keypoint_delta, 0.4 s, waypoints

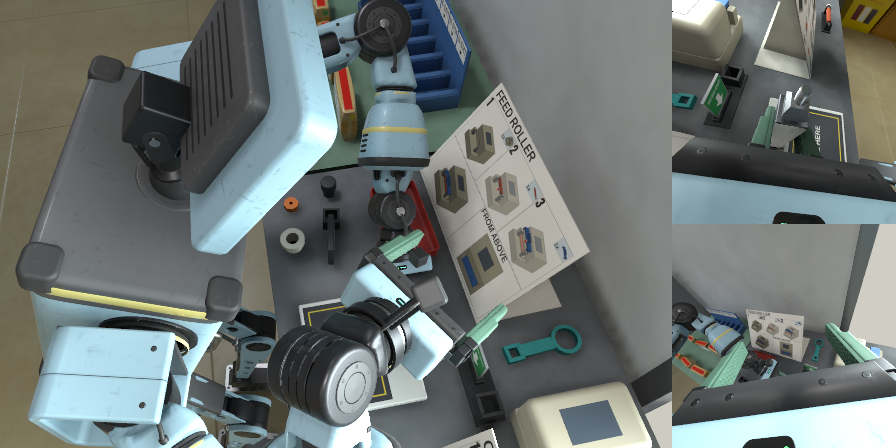R 120 548 269, 66 41 63, 67 5 -74, 110. L 117 958 380, 14 63 -77, -98 0 -18, 26. Base. Camera 1875, -1 85 52, 100 1 0

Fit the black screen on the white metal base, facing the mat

R500500500 L500500500479500496521500504 B500500500
